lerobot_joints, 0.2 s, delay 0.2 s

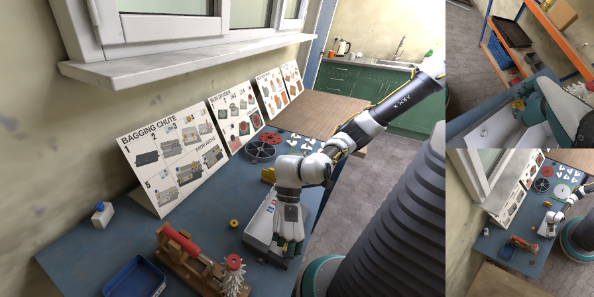R joints 2 28 97 52 -69 -42, 428 -314 48, 0 0 -100, 74 67 0, 19, tips 15 32 123, 24 65 125, 5 67 125, -10 41 57, -22 41 51. Torso joints 451. Base. Camera 798 -217 586, -59 -59 -55, -73 69 4
{"j1.pos": 2.0, "j2.pos": 28.3, "j3.pos": 96.7, "j4.pos": 52.1, "j5.pos": -69.2, "j6.pos": -41.9, "grip.pos": 20, "thumb_x.pos": 15.1, "thumb_y.pos": 32.3, "thumb_z.pos": 123.1, "index_x.pos": 24.3, "index_y.pos": 65.2, "index_z.pos": 125.0, "middle_x.pos": 5.5, "middle_y.pos": 67.0, "middle_z.pos": 124.7, "ring_x.pos": -10.1, "ring_y.pos": 41.0, "ring_z.pos": 57.2, "little_x.pos": -21.5, "little_y.pos": 41.1, "little_z.pos": 51.4, "t1.pos": 451.4, "forward.pos": 0.0, "left.pos": 0.0, "turn_left.pos": 0.0}

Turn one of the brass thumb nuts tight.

{"j1.pos": 6.3, "j2.pos": 28.8, "j3.pos": 92.2, "j4.pos": 58.2, "j5.pos": -76.1, "j6.pos": -55.4, "grip.pos": 28, "thumb_x.pos": 15.5, "thumb_y.pos": 27.0, "thumb_z.pos": 123.2, "index_x.pos": 25.1, "index_y.pos": 69.8, "index_z.pos": 125.0, "middle_x.pos": 5.5, "middle_y.pos": 71.6, "middle_z.pos": 124.9, "ring_x.pos": -9.1, "ring_y.pos": 41.0, "ring_z.pos": 57.2, "little_x.pos": -21.5, "little_y.pos": 40.1, "little_z.pos": 51.4, "t1.pos": 451.4, "forward.pos": 0.0, "left.pos": 0.0, "turn_left.pos": 0.0}
